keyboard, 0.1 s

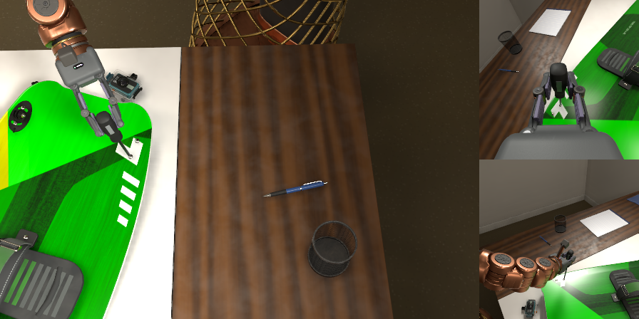R -246 864 518, 41 50 -76, -90 9 -42, 27. Camera 1082, -1 89 46, 100 1 0

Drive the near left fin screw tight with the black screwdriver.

> x26
